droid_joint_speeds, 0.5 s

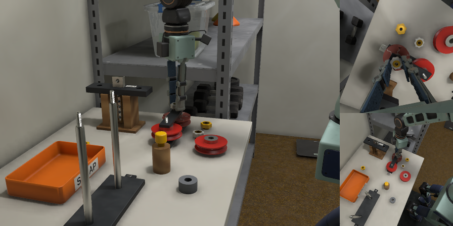R joints -8 25 -13 107 8 48 115, 497 -13 85, 0 1 -100, -84 55 0, 29. Torso joints 336. Base. Camera 22 854 405, 47 -82 -34, -87 -49 -1

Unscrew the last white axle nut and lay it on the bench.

[0.25, -0.01, 0.30, -0.01, -0.17, 0.00, -1.29, 0.85, 0.000, 0.000, 0.000, 0.000]
